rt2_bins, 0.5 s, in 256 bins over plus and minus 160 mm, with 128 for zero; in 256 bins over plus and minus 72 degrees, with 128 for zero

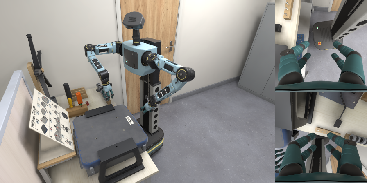R 353 -16 886, -8 0 -100, 9 -100 0, 29, tips 18 -21 131, 19 23 131, -19 23 131, -19 -22 131. L 132 226 781, -8 -55 -83, -99 14 0, 60, tips 19 38 131, 19 -38 131, -19 -38 131, -19 38 131. Base. Camera 836 1037 1635, -51 -68 -52, -79 61 -2

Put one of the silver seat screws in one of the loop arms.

0 82 136 46 128 122 134 236 128 134 127 128 125 126 128 124 126 128 132 126 128 128 128 128 128 128 118 128 128 128 128 128 128 128 128 128 128 128 128 128 128 128
